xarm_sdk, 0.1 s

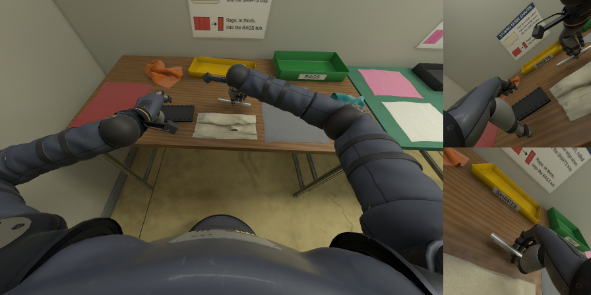R 647 -24 897, 5 -1 -100, 99 -13 5, 10, tips 16 38 122, 21 62 124, 4 62 124, -12 62 121, -28 61 109. L 488 219 966, 44 0 -90, -90 0 -44, 90, tips 15 6 124, 21 -99 125, 3 -99 126, -12 -100 122, -28 -100 105. Base. Head 3 58. Camera 119 4 1352, 53 3 -85, 5 -100 0
right.set_servo_cartesian([647.2, -24.1, 897.2, 177.2, 0.1, 82.2])
right.set_gripper_position(87)
right.move_thumb(16.5, 37.5, 122.3)
right.move_index(21.1, 62.3, 124.3)
right.move_middle(4.1, 62.4, 124.0)
right.move_ring(-12.1, 61.6, 121.4)
right.move_little(-27.9, 61.5, 109.4)
left.set_servo_cartesian([488.4, 219.3, 965.8, -154.2, -0.1, -90.0])
left.set_gripper_position(797)
left.move_thumb(14.9, 5.9, 124.3)
left.move_index(21.3, -99.3, 125.3)
left.move_middle(3.4, -98.8, 125.5)
left.move_ring(-12.1, -99.5, 122.0)
left.move_little(-27.9, -99.5, 104.8)
base.move(0.0, 0.0, 0.0)
head.move(3.0, 58.1)

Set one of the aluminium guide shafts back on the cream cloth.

right.set_servo_cartesian([642.4, -49.2, 911.3, 177.2, 0.1, 83.2])
right.set_gripper_position(0)
right.move_thumb(18.7, 60.0, 111.9)
right.move_index(20.3, 47.1, 118.8)
right.move_middle(4.3, 57.2, 122.0)
right.move_ring(-11.8, 59.2, 120.6)
right.move_little(-27.9, 61.4, 109.4)
left.set_servo_cartesian([488.2, 219.0, 965.9, -154.2, -0.1, -90.0])
left.set_gripper_position(796)
left.move_thumb(15.0, 6.0, 124.4)
left.move_index(21.3, -98.4, 125.3)
left.move_middle(3.5, -98.2, 125.5)
left.move_ring(-12.1, -98.9, 121.9)
left.move_little(-27.8, -99.3, 105.1)
